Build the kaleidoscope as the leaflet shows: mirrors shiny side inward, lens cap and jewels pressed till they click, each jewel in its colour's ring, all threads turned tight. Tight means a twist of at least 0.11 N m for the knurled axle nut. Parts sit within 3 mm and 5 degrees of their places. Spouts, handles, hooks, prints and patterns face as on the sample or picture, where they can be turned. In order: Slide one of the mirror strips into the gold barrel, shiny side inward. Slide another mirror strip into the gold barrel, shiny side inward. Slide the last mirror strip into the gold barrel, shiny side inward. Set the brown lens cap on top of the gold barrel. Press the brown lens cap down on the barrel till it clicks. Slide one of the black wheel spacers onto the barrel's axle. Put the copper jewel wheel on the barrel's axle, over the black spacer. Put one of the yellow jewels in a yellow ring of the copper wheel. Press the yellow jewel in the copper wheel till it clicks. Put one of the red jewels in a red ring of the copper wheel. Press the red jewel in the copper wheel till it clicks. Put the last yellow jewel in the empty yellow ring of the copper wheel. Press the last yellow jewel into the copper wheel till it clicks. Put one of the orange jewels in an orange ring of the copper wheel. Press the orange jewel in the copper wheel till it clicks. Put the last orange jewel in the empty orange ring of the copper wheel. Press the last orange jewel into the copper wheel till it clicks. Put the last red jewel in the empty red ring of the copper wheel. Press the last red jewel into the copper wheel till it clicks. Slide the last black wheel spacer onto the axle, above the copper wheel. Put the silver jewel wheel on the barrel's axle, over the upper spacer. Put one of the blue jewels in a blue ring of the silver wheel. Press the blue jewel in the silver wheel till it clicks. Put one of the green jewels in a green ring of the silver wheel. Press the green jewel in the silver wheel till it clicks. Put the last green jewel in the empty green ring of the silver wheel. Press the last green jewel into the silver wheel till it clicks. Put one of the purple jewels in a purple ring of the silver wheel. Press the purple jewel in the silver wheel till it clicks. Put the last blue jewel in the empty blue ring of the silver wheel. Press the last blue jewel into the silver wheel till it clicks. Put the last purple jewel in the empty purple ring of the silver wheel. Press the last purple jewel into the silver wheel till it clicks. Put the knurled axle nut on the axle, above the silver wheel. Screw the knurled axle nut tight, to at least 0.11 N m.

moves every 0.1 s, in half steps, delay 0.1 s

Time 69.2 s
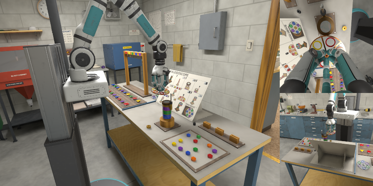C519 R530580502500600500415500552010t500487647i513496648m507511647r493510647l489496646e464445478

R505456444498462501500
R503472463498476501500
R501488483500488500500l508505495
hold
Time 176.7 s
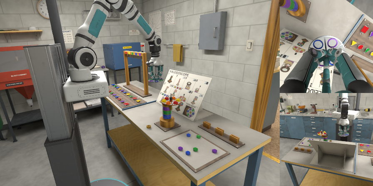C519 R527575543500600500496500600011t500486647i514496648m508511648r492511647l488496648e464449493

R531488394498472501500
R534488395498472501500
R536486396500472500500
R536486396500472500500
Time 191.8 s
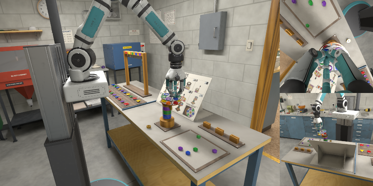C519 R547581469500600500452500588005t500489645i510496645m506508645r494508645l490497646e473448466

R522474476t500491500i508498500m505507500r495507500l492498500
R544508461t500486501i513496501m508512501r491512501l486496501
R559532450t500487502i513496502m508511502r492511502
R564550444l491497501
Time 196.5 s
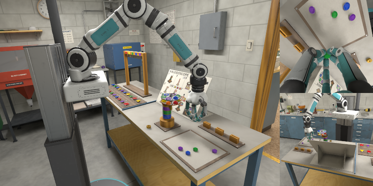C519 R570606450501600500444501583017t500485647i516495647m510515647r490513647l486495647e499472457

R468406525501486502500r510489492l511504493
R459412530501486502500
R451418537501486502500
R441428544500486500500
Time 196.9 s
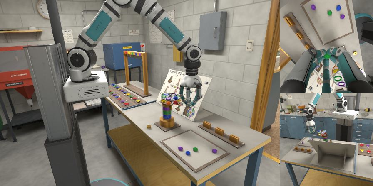C519 R562586456500600500436500576017t500485647i516494647m510515647r490513647l486495646e487458461

R435438548500486500500
R429448554501486502500
R425458555501488502500
R423466556501488502500l510504494
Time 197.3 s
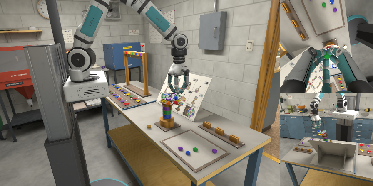C519 R548574468500600499428501569017t500485647i516494647m510515647r490513647l486496646e471447465

R425472555503488501500
R435484548503490501500
R451496537500490500500
R471510522500492500500
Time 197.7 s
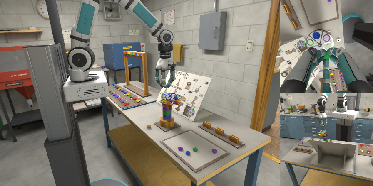C519 R533569479500600500423500563017t500485647i516494647m510515647r490513647l486496646e457441468

R488520508l509503495
R496516499501498502500
hold
hold
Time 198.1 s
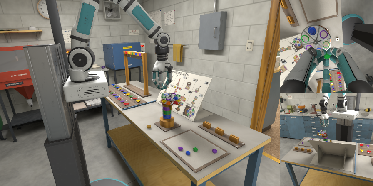C519 R531572481500600500420500561017t500485647i516494647m510515647r490513647l486496646e456441469

hold
hold
hold
R499498496
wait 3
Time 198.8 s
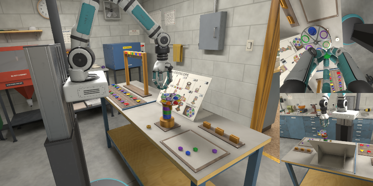C519 R531572481500600500420500561017t500485647i516494647m510515647r490513647l486496646e456441469

R501510491
R504522486502498499500
R503538484
R502546487500498500500t500508496i488504494m493490494r507491494l507502497
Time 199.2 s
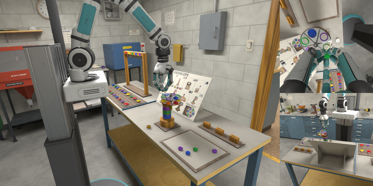C519 R532576479500600500420500560017t500485647i516494647m510515647r490513647l486496646e458442469

R501540491t500503499i496502498m498497498r503497498l502501499
R499526496t500499500i501500500m500501500r500501500l500500499
R497512497l500500499
Rm501500500r500501500l499500500
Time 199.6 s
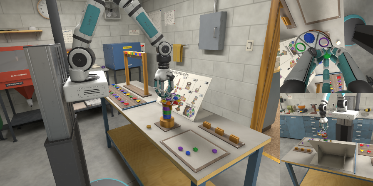C519 R532584478500600500420500560020t500484647i518494648m511516647r489514647l484495647e465444469

R497498499t500499500i501500500m501500500l499500500
Rt500497500i503499500m502502500r498502500l497499500
Rt500495499i504498499m502503499r497503499l497499499
Ri503499499r498503499
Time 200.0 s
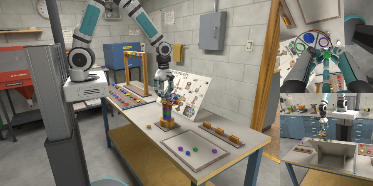C519 R532584478500600500420500560023t500482647i519494648m512517647r488515647l483495646e465445469

Rt500498499i501500499m500500499r499501499l498499500
Ri499500500m499499500
Rt500501500m499498500r501500500
R497494499i499500500
R497486499t500499501i499501500r500501501
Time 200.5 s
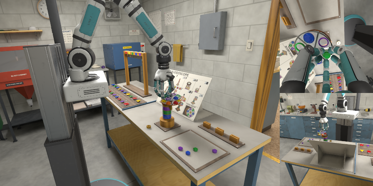C519 R532584478500600500420500560027t500479646i520493647m513517647r487517646l481494646e465445469

R497480497t500502500i496502499m498497500r502498500l503501500
R497480497t500505500i495502500m497496500r504494500l506502501
R499486498i495502500m497496500r503495500l504501501
R499492498t500505500i495501500m497496500r503495500l505501500
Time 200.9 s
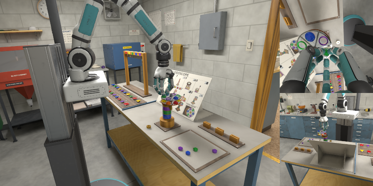C519 R532580478500600500420500560020t500482647i517495647m511515647r490515647l483495647e462443469

Rt500505500i495502500m497496500r503496500l505502500
R497500499t500501500i498500499m499499499r501499499l502501499
R497504499t500508496i487504493m492489493r508489493l513504493
R499510498t500502500i498501500m499498500r501498500l502500500
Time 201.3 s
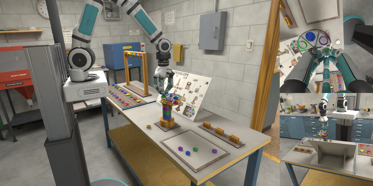C519 R532580478500600500420500560011t500486646i512496646m508511646r492511646l488496647e462443469

R499512498t500505497i493503496m495494496r505494496l508503496
R497514499t500502500i497501499m498498499r502498499l503501499
R497516499t500501500i501500500m500500501r500500501l499500500
R497522497t500500501i501500501m500500501r499500501
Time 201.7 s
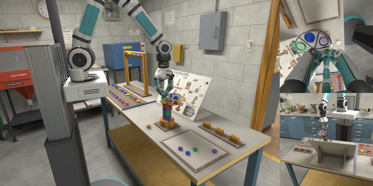C519 R532582478500600500420500560007t500488646i510497646m507509646r494509646l490497646e464444469

R497528497
R497532499
R497530499r501499499l501500500
R497528499
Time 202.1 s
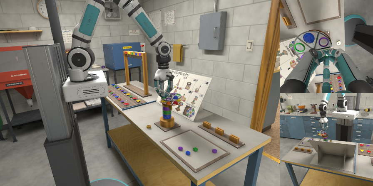C519 R532583478501600500420500560009t500488647i512496647m508511647r493510647l489496646e465445469

Rt500501500m498498499r501498500
Ri498500500r501498500
hold
R497520499l500500501
R497506499
R497480497m497497498l500500501
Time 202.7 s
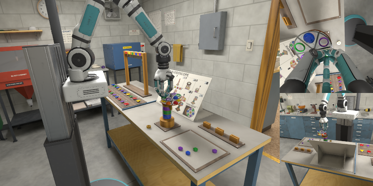C519 R532583478501600500420500560010t500488647i512496647m508511647r493511647l489496646e465445469

R499452496t500501499r501497499
R504444486500502500500t500497499i503499500m501501499r499501499l497499500
R513456469t500494499i506498499m504505499r497505499l494498499
R526478443500504500500t500491499i510497499m506508500r495508499l491497499
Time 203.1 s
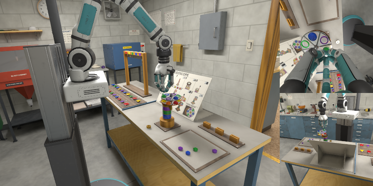C519 R533575476500600500420500560010t500486647i512496647m507510646r492510647l487496647e459442468

R540494422t500489500i511496500m507510501r493510500l489497500
R547506410500504500500m506508501
R546516408500506500500
R545528410l498499500
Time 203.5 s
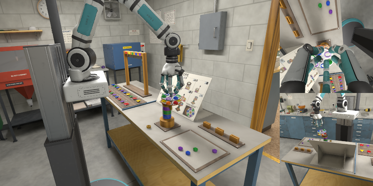C519 R542574460500600501422499563033t500475646i523492646m514520646r486519646l477493647e464444464

R544538413497504499500i501500500
R539550418497506499500
R535562426499506498500
R531574433499506498500
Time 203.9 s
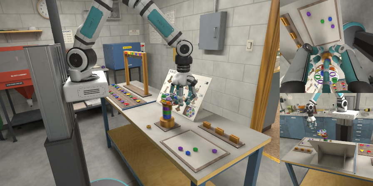C519 R551583442499600500424499566036t500474646i524492647m515521647r485521646l476492647e476451456

R529580440
R525584448500504500500
R523588453500506500500
R521586455
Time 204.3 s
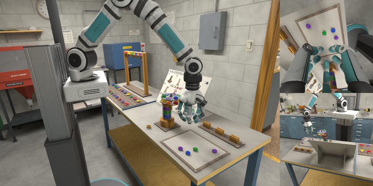C519 R557601429499600501427499568036t500474646i524492647m515521647r485521646l476492647e489463448

R518578458497504499500
R512562471
R505546488
R499526498
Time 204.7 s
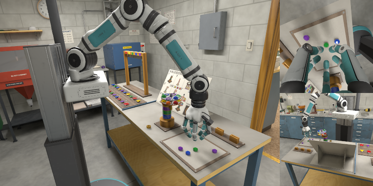C519 R561617421499600500429499570036t500474646i524492647m515521647r485521646l476492647e498476442

hold
hold
hold
hold
hold
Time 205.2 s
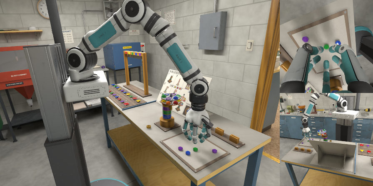C519 R561619421500600500429500570036t500474646i524492647m515521647r485521646l476492647e500478441

R497498503
hold
hold
R498500501
R498512501t500501499i498501499m499498499r501498499l502501499
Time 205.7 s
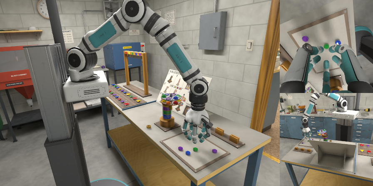C519 R561619422500600500429500570036t500474646i524492647m515521647r485521646l476492647e500478442

R499528498500502500500t500505498i493502497m496494497r504494497l507502497
R499546498t500501500i499501500m499499500r501499500l501500500
R497558499499502498500t500502500i496501499m497497499r502497499l504501499
R498550501t500504498i493502497m496494497r504495497l507502497
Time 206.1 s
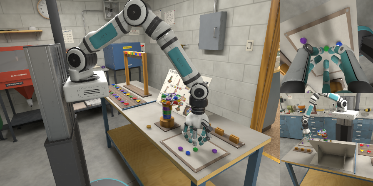C519 R561625422499600500429499571028t500477645i520493645m513518645r487517645l479493645e502482441

R498532501t500501501i501500501m500500501r500501501l500500501
R498514501t500502501i499500502m500499502r501500502l501500502
R498502501500498500500t500501502i505499503m500500503r500501503l499500503
Rt500503501i503499501m498498501r501498501l503501501
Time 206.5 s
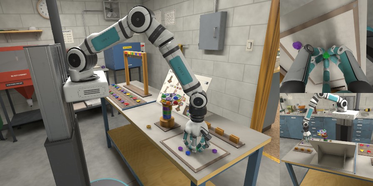C519 R561634422500600500430500571026t500478646i519494646m512517646r488517645l481494646e505488440

Rt500504500m497496500r502496500l504502500
Rt500505500m497495500r503496500l505502500
Rt500505500m498497500r503496500l505502500
Rt500501500i499500500m499498499r501499500l502500499
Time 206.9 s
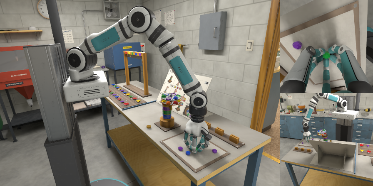C519 R561633422500600500429500570020t500482647i522493647m510514647r490514647l483495647e505488440

Rt500504497i495502498m496494496r503495497l506502496
R497498499t500507495i490503495m493490493r506492494l510503493
R497486499t500507496i492503496m493491494r505493495l509503495
R496472501i495502498m493492495r504494496
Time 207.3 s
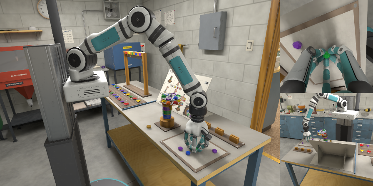C519 R561633422500600500429500570017t500483647i518494645m511513647r491513646l485495646e505488440

R495454510500502500500r503494497
R495438523500506500500
R494422535500512500500
R493412544500514500500
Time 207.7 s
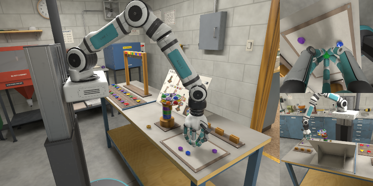C519 R561624424500600500430500572017t500483646i518494645m511513647r491513646l485495646e502481442

R491408549500516500500
R491408551502516499500t500507496i495501497m491491493r504493495
R490412554503516501500t500508496i494502497m491490493r505492495l510503495
R489416558501518502500t500509495i493502496m490489492r506491494l511504494
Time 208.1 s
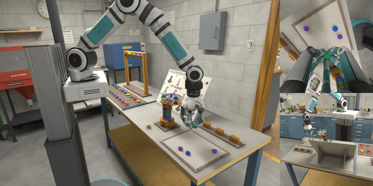C519 R560605434501600500439501579017t500483646i518494645m510513647r491513646l485495646e493466449

R489422564500518500500
R489426571500518500500
R487432578501518502500
R487440584501518502500
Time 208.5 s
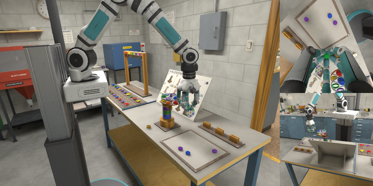C519 R557588448501600500450501587017t500483646i517494645m510513647r491512646l485495646e483456457

R486448588502516499500
R484456589502516499500
R484464587501516502500
R486470582501514502500
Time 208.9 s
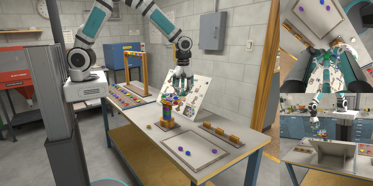C519 R555577467501600500462501592017t500483646i517494644m510513647r491512646l485495646e475450465

R490478562502510499500
R493486536502506499500
R496492514
R499496503
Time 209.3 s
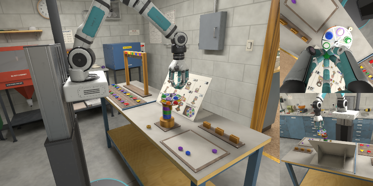C519 R553572480500600500469500595017t500483646i517494644m510513647r491512646l485495646e472448470

hold
hold
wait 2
R499500496
hold
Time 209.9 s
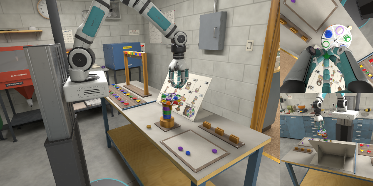C519 R553572481500600500470500595017t500483646i517494644m510513647r491512646l485495646e472448470

R499498496
hold
hold
Ri494501497m489490492r505491494
R496504495500502500500
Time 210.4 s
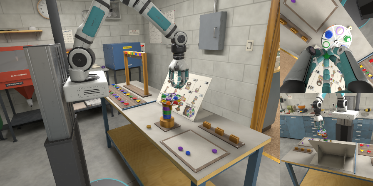C519 R553572481500600500470500595017t500483646i517494644m510513647r491512646l485495646e472448470

R496516489
R495530485
R495544485
R496546489t500505498i497501499m495495497r503496498l506502497
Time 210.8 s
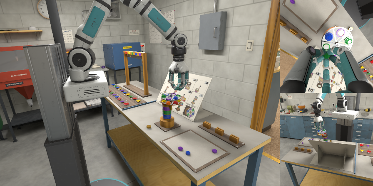C519 R552576479500600500470500596017t500483646i517494644m509514647r491512646l485495646e474449470

R498534494t500501500i499500500m500499500r501500500l501500500
R497518497t500499500i501500500m500501500r500501500l499500500
Rm500501500r499500500
Rt500499499i501500499m500501499r499500499l499500499
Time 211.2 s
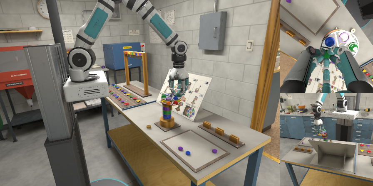C519 R552584478500600500470500595019t500482647i518494645m511514647r490514646l484495647e478452470

Rt500499499r499501499
Ri501499500l499500500
hold
R497494499
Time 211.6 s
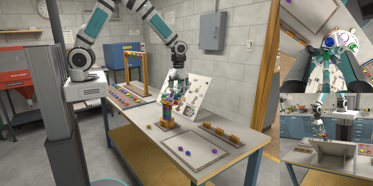C519 R552584478500600500470500596022t500481646i519494644m511515647r489514645l483494646e478452470

R497488499i499500500
R499482498t500501501i501500502m499497500r501500501l503501500
R499480498t500503501i498501502m498496500r502498501l505501500
R499482498t500504501i495502502m497496500
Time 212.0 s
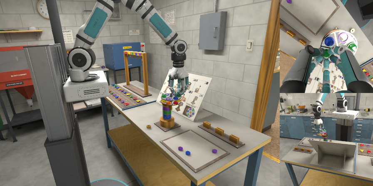C519 R552582478500600500470500596021t500481646i519494645m511515647r489515646l483495647e476451470

R497490499t500505500i491503500m497496500r503496500l505501500
Rt500505500i495502500r503496500l503501500
R497500499t500502499i497501499m498497499r502498499l503501499
R499504498t500510495i488504492m492488492r508489492l514505492
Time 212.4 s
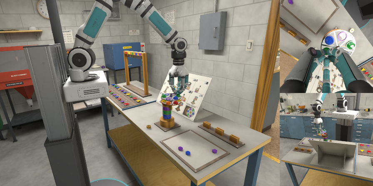C519 R552580478500600500470500596012t500486647i513496647m508511647r492512647l488496647e475450470

R499508498t500501499i499500499m499499499r501499499l501501499
R497512499t500503499i497501498m498497498r502497498l504501498
R497516499r502498499
R497516499l504501498
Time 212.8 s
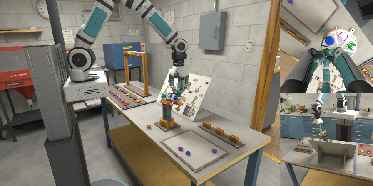C519 R552581478500600500470500596007t500488646i511496645m506509646r493510646l490497646e476451470

R499520498t500504498i493503497m496495497r504494497l507502496
R499526498
R499532498
R499536498t500504498
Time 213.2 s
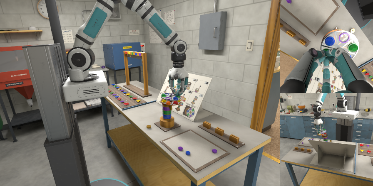C519 R552583478500600500470500596006t500488646i511496645m506509645r493509645l490497646e478451470

hold
hold
R501520497
R501502497
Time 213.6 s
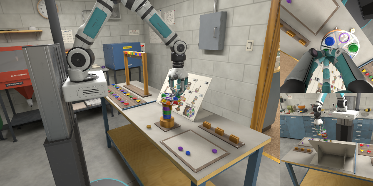C519 R552583478500600500470500596006t500489646i511496645m506509645r493509646l489497646e478452470

R499472496500502500500
R498448492i494502497
R494450475500504500500t500499499i499500498m500499498r500499498l501500498
R489474453500506500500t500491500i508498500m505507500r495507500l492497500
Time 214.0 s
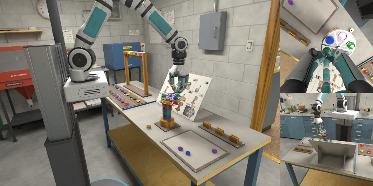C519 R552577477500600500471500596005t500489646i510496645m506508646r494509646l491497646e474449469

R487500426500506500500t500486501i514496501m509512501r492511501l486495501
R487514406500506500500m508512502r492511502l486496501
R484524396500508500500
R482530397500508500500
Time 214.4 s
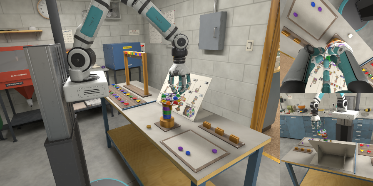C519 R550576463500600500475500597028t500477646i521493646m513517646r487517646l480493646e472448464

R484542402499508498500t500499500
R483554407499508498500
R484566417500510500500
R487576426498510501500
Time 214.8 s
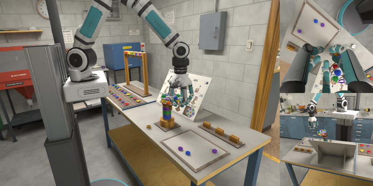C519 R547585442500600501481499598036t500474647i524492646m515521647r485521647l475492646e475451455

R489586439498508501500
R490592449497508499500
R492594461499508498500
R493590471499506498500
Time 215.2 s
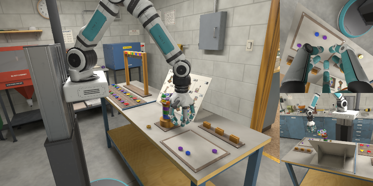C519 R545603428499600500488500599036t500474647i524492646m515521647r485521647l475492646e486460446

R495568483
R496542495
R497518499
R498504501500502500500
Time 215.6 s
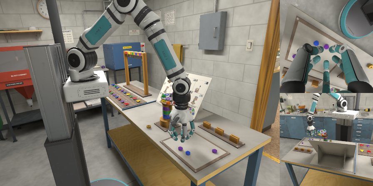C519 R544619424500600500491500600036t500474647i524492646m515521647r485521647l475492646e493469441

hold
hold
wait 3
R499498503
hold
